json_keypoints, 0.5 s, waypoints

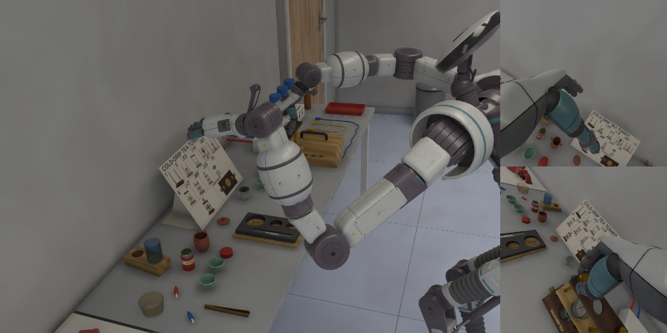R 792 183 276, -1 0 -100, 58 82 -1, 19, tips 22 37 153, 33 74 154, 9 78 155. L 618 670 519, 76 -44 -49, -50 -86 -1, 119, tips 21 14 152, 30 -130 154, 6 -130 154. Base. Camera -613 1603 1189, 67 -58 -47, -68 -72 -8
{"right": {"points": [793.9, 183.0, 396.1, 781.2, 166.9, 276.2, 803.7, 198.7, 275.9], "thumb": [21.8, 36.7, 152.7], "index": [33.2, 74.3, 154.3], "middle": [9.0, 77.7, 154.8]}, "left": {"points": [527.1, 723.0, 577.3, 582.7, 610.4, 518.5, 652.8, 730.4, 519.3], "thumb": [21.4, 13.5, 151.9], "index": [29.9, -129.6, 153.6], "middle": [5.8, -130.1, 154.5]}, "base": [0.0, 0.0, 0.000]}

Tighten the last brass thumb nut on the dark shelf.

{"right": {"points": [796.1, 184.3, 395.7, 783.1, 182.8, 275.8, 806.3, 185.3, 275.6], "thumb": [22.2, 48.5, 150.0], "index": [32.2, 68.3, 152.3], "middle": [8.0, 68.7, 151.8]}, "left": {"points": [527.7, 723.5, 577.1, 583.3, 610.9, 518.2, 653.4, 730.9, 518.9]}, "base": [0.1, 0.0, 0.000]}
